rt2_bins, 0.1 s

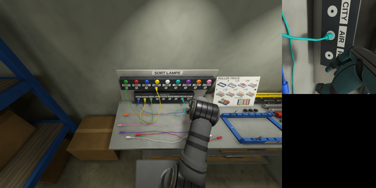R 597 -310 113, 17 -68 -71, 97 24 0, 17, tips 13 19 104, 13 60 105, 6 37 62. Base. Head 0 42. Camera 24 158 741, 75 0 -66, 0 -100 0

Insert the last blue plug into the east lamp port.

0 128 121 119 127 128 121 203 128 128 128 128 128 128 128 128 128 128 128 128 128 128
